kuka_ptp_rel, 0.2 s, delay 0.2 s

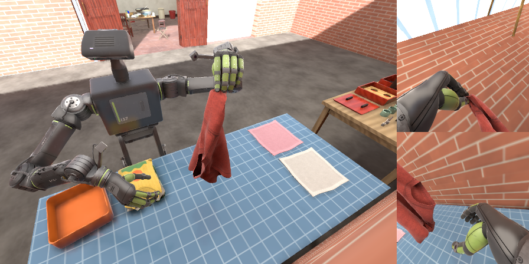R joints 61 41 -49 111 70 -53 72, 506 -22 1053, -9 82 -57, 99 11 0, 60, tips 15 9 124, 21 84 126, 4 84 125, -13 85 121, -27 87 109. L joints 99 62 -50 106 76 -43 25, 517 211 1373, 74 -44 -51, -44 26 -86, 0, tips 14 -38 126, 21 -52 126, 4 -53 126, -12 -47 122, -27 -49 109. Torso joints 381. Base. Camera 872 -21 1607, -66 32 -68, 43 90 0

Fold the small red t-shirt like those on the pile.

R: PTP_REL {A1 -0.93, A2 -0.73, A3 0.07, A4 0.45, A5 -1.83, A6 0.95, A7 1.87}
R: GRIP(60.2)
L: GRIP(0.4)
